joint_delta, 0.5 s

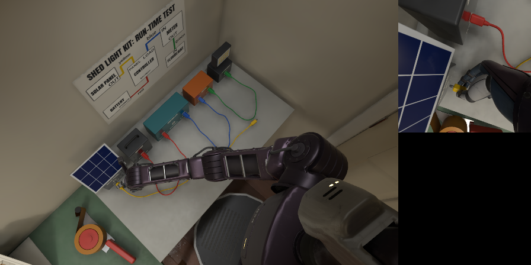R joints 31 -1 -39 52 15 -59 163, 557 25 43, 61 55 -57, -28 -52 -81, 9, tips 12 27 105, 20 48 106, 5 50 105, -9 36 47, -18 35 43. Torso joints 880. Base. Camera 227 45 1075, 14 -30 -94, -91 -41 0

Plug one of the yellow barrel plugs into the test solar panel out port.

R525502482465526518498491t504518494i498490496m500494497r500500500l501499501 T499
